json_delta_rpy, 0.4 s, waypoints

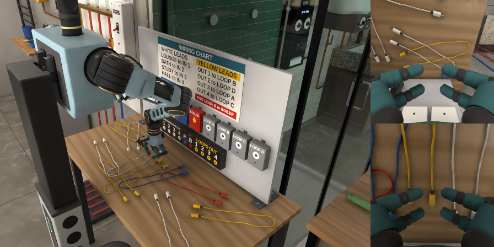R 349 19 44, -3 -1 -100, -2 100 -1, 24, tips 19 -20 110, 19 20 109, -19 20 109, -19 -20 109. L 359 342 213, 4 0 -100, 0 100 0, 24, tips 19 20 109, 19 -20 109, -19 -20 109, -19 20 109. Base. Camera -283 -987 884, 55 68 -49, 78 -63 1

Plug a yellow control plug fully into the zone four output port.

{"right": {"position": {"x": 0.8, "y": -1.4, "z": -53.7}, "rotation": {"roll": 0.2, "pitch": -0.3, "yaw": -0.5}, "thumb": {"thumb_x": 0.0, "thumb_y": 0.0, "thumb_z": 0.1}, "index": {"index_x": 0.0, "index_y": 0.2, "index_z": 0.1}, "middle": {"middle_x": 0.0, "middle_y": 0.2, "middle_z": 0.1}, "ring": {"ring_x": 0.0, "ring_y": -0.2, "ring_z": 0.1}}, "left": {"position": {"x": 0.1, "y": -0.3, "z": 0.0}, "thumb": {"thumb_x": 0.0, "thumb_y": -0.5, "thumb_z": 0.0}, "index": {"index_x": 0.0, "index_y": -0.3, "index_z": 0.1}, "middle": {"middle_x": 0.0, "middle_y": -0.3, "middle_z": 0.1}, "ring": {"ring_x": 0.0, "ring_y": 0.2, "ring_z": -0.5}}, "base": {"forward": -0.2, "left": 0.0, "turn_left": 0.0}}
